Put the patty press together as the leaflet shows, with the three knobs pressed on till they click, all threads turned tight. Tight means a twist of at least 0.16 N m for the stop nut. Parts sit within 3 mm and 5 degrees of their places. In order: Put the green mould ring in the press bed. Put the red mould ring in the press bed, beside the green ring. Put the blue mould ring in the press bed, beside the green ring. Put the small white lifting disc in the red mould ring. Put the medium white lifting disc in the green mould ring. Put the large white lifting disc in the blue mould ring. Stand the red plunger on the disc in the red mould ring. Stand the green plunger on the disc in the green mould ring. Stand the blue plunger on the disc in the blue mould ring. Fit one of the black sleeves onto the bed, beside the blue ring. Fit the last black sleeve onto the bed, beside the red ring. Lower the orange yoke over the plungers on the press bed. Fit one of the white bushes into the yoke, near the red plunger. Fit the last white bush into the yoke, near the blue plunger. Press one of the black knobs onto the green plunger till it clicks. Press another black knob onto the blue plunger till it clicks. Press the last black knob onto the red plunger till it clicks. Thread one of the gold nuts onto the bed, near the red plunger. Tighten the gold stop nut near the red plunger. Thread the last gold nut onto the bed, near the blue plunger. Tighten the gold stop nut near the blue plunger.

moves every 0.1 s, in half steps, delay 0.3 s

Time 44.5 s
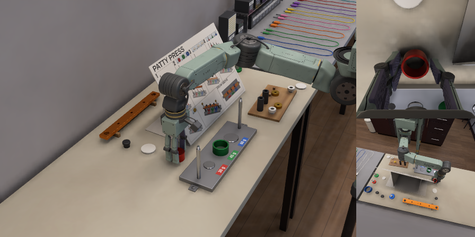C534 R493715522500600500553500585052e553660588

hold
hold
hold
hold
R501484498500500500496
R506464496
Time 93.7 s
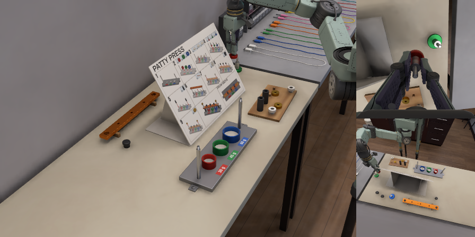C534 R553687652500600501565499576016e640653646

R498472388498496499500e482464487
R490476387498496499500e469464486
R483480388498496499500e459466484
R476482388e449466483
R473484391498498499500e443466480
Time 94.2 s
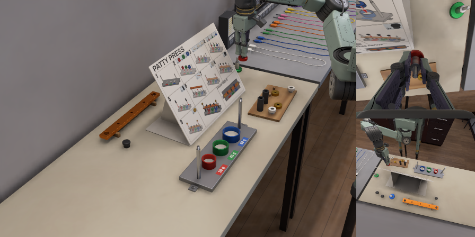C534 R558677624500600501562499578016e641644643

R469486392498496499500e427480483
R466490393e414494484
R464492392499496502500e404504483
R462492393499496502500e400502475
R459494394e405494464
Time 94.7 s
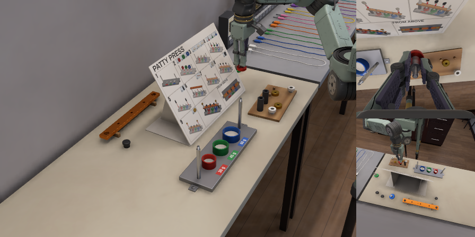C534 R552673595501600501560499580016e627636638

R457494394498498499500e397502456
R458496396497496501500e403502450
R456496396499496502500e403506441
R458496398e407508435
R456496396499496502500
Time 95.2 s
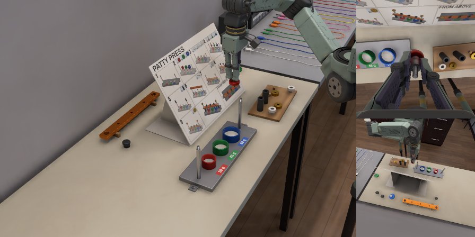C534 R541671567501600501558499581016e601635629

R456496396
R458494396499498502500
R458498398499498502500e430512415
R456508397497496501500e428524413
R457522400
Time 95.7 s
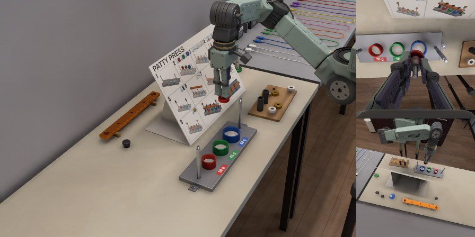C534 R530670539501600501555499583016e577635610

R464546414499498502500
R473572432499498502500
R480594458499498502500
R489596483
R497580497
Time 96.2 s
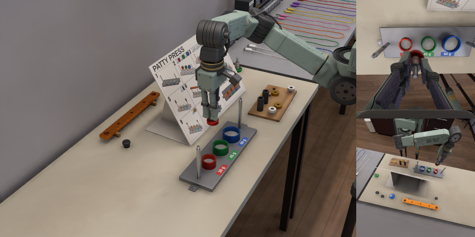C534 R519674513501600500554499584016e561639588

R499556502498498499500
R499528502
hold
R500500500
hold
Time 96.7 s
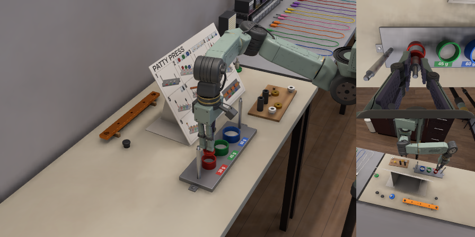C534 R517696506500600500552500585016e556648586

R499502502
R501510503
R501522503
R500526500
R500526500
R500522500
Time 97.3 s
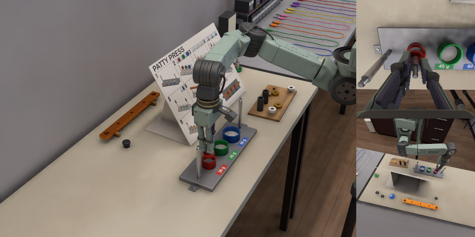C534 R517697507500600500552500585016e556649587

R500518500
R500510500
hold
hold
R500500500500500500510
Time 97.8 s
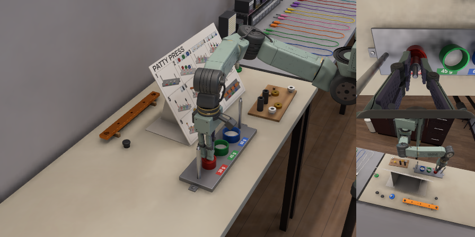C534 R517704507500600500552500585016e555652588

R500500500500500500508
hold
hold
R500488500
R500468500
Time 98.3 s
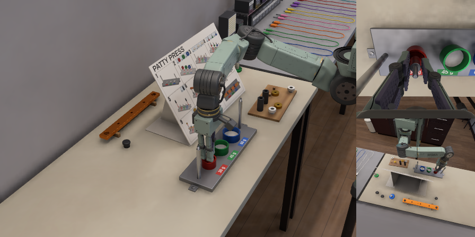C534 R517705507500600500552500585020e555653588

R500446504501500503500
R504430512
R512436535500500500511
R523452569
R533474594500502500500
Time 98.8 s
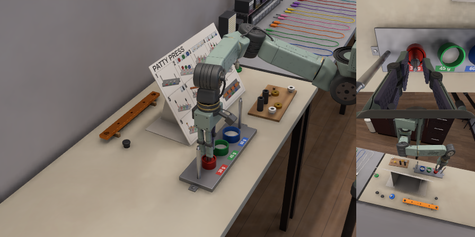C534 R517700507500600500552500585024e556650588

R536484602
R536490602501502498500
R535494603
R535496603501502498500
R536494602
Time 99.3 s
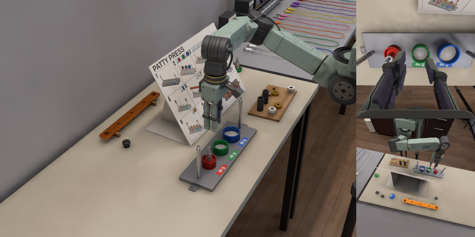C534 R523687525499600500553501585035e566645603

R537494604501502498500
R535494603
R534494603
R535494605501502498500e589498553
R535494603e599482544
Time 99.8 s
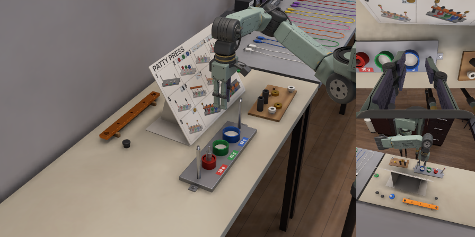C534 R533685553499600500554501584035e583648625

R535492605
R534492603502502501500e590498532
R533494605e593492525
R532492602501502498500e582500521
R531492604501502498500e580496514
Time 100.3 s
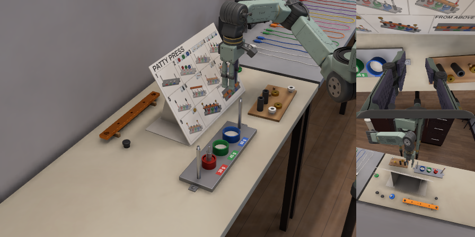C534 R541683578500600500555501584035e606649639

R529494603e579490507
R528494605502502501500e569498505
R527492604e556506504
R526494606501504498500e555488495
R522494605e545486494
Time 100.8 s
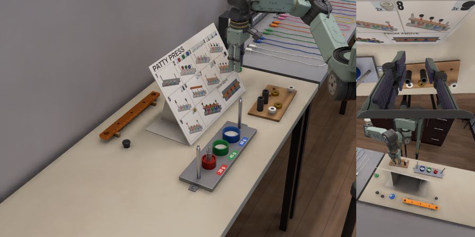C534 R551681609500600500556501583035e629648644

R519492606e531496497
R512494608e516510502
R506496607502502501500
R502508601
R501530599
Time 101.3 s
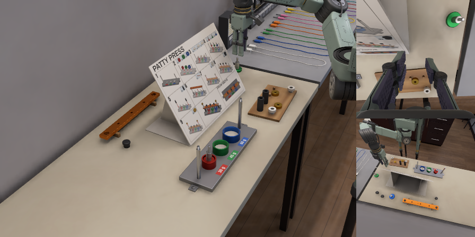C534 R557679637500600499558500582035e642647644

R499554581502502501500
R498576555e508522507
R499578532e514510503
R499562513e510506502
R499538504e507512503
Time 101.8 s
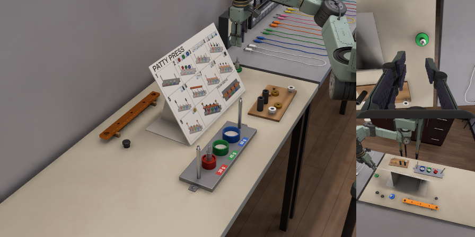C534 R558683662500600499559501581035e642653646

R498518499
hold
hold
hold
R500518500
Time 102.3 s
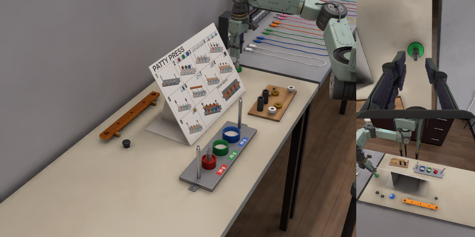C534 R558698668500600500559500581035e644656647

R501536503
R501550503
R500552500500500500489
R501542498
R501532498
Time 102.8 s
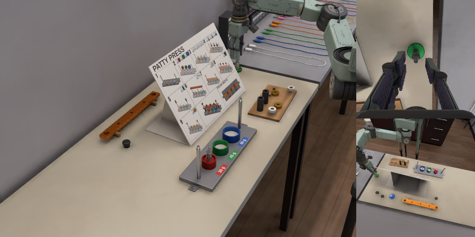C534 R558701668499600500559500581035e645658647

R500516500
hold
hold
R500498500500500500487
hold
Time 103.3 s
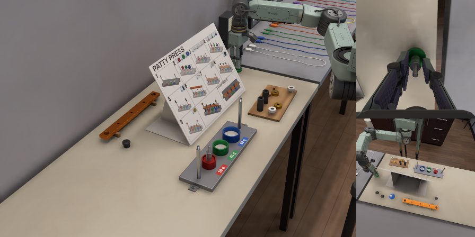C534 R558712668500600500559500580024e646662648

hold
hold
hold
hold
hold
hold
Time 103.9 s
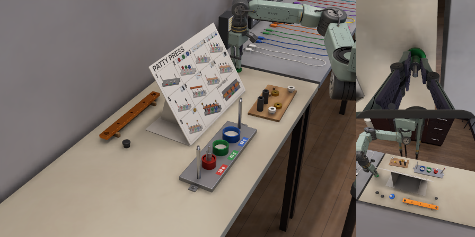C534 R558712668500600500559500580016e646662648

R498482499
R500460494
R501440468
R503432441
R504438418
R506448406499498497500
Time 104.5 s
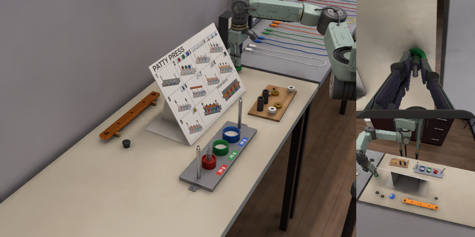C534 R558708667499600500559500581016e646661648

R506456400
R507462398498498499500
R507464398
R504464399e494466487
R501466397498498499500e486462486
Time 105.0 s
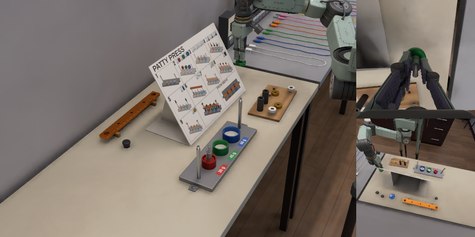C534 R559693646500600501559499581016e647651645

R499466397
R498466394
R494468393498498499500
R488472392e442486495
R482474395e430494497
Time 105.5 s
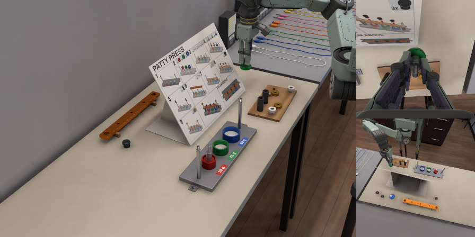C534 R560683619500600501557499582016e645642641

R478478395498498499500e415500498
R474478394e410494489
R470480399e402498482
R468482400499498502500e401494473
R462486402e397500467
